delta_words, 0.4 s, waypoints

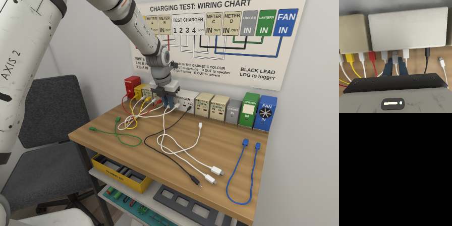R -20 349 678, 13 97 22, 87 0 -50, 16. Base. Camera 398, -2 50 87, 100 5 0

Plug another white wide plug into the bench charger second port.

R right 5 up 2 away 5 tipaway 0 close 16 B500500500
